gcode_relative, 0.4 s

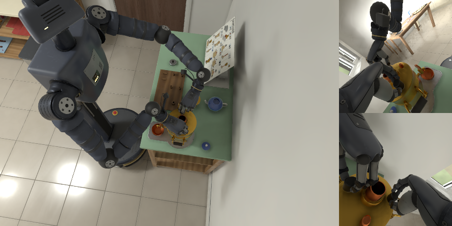R 540 -109 255, 20 -5 -98, 96 -21 21, 20, tips 15 30 124, 24 65 125, 6 64 125, -10 43 56, -22 42 51. L 539 13 255, -8 -20 -98, 36 91 -21, 20, tips 15 -29 124, 24 -65 125, 6 -64 125, -10 -43 56, -22 -42 51. Base. Camera 542 -484 1313, -7 40 -92, 98 19 1

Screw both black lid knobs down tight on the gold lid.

T1 G91 G1 X0.1 Y0.7 Z-0.5 A0.0 B-0.2 C1.5 S19.8
T1 M100 (thumb) -2.6 -17.8 5.0
T1 M100 (index) 2.0 8.7 2.2
T1 M100 (middle) 0.0 9.0 3.0
T2 G91 G1 X-1.5 Y1.2 Z-1.0 A0.0 B0.0 C1.6 S21.2
T2 M100 (thumb) -0.4 11.9 2.9
T2 M100 (index) 1.6 -8.9 2.1
T2 M100 (middle) -0.1 -5.5 1.6
